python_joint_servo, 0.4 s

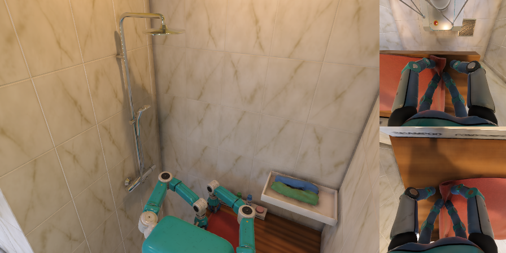R joints 97 9 -72 60 -93 93 24, 491 53 30, 1 -6 -100, -70 -71 4, 29, tips 0 -28 123, 29 0 124, 0 14 126, -6 0 123. L joints 94 39 -78 127 -89 80 -118, 305 58 31, 0 -7 -100, -70 71 -5, 29, tips 0 28 123, 28 0 123, 0 -15 126, -7 0 123. Torso joints 330. Base. Camera -615 -357 1357, 77 42 -49, 47 -88 0
right.servo_j([1.685, 0.156, -1.258, 1.043, -1.615, 1.630, 0.423])
right.gripper.move(0.029)
right.move_thumb(0.000, -0.028, 0.123)
right.move_index(0.029, 0.000, 0.124)
right.move_middle(0.000, 0.014, 0.126)
right.move_ring(-0.006, 0.000, 0.123)
left.servo_j([1.645, 0.685, -1.355, 2.223, -1.552, 1.389, -2.063])
left.gripper.move(0.029)
left.move_thumb(0.000, 0.028, 0.123)
left.move_index(0.028, 0.000, 0.123)
left.move_middle(0.000, -0.015, 0.126)
left.move_ring(-0.007, 0.000, 0.123)
torso.move(0.330)
base.move(0.000, 0.000, 0.000)

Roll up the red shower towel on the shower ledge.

right.servo_j([1.569, 0.346, -1.154, 1.303, -1.623, 1.511, 0.461])
right.gripper.move(0.014)
right.move_index(0.029, 0.000, 0.123)
right.move_middle(0.000, 0.009, 0.124)
right.move_ring(-0.005, 0.000, 0.122)
left.servo_j([1.777, 0.490, -1.407, 2.041, -1.422, 1.535, -2.044])
left.gripper.move(0.014)
left.move_thumb(0.000, 0.027, 0.123)
left.move_middle(0.000, -0.008, 0.123)
left.move_ring(-0.005, 0.000, 0.123)
